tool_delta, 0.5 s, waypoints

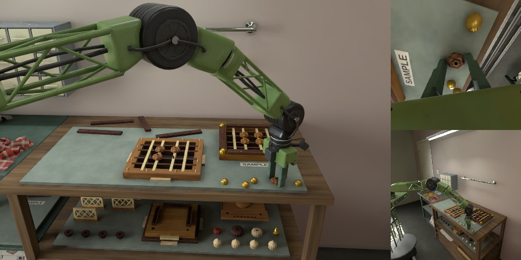R 259 611 901, 0 100 0, 41 0 -91, 43. Base. Camera 625, 0 42 91, 100 1 0

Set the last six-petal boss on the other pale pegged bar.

R500500500500500500458 B500500500
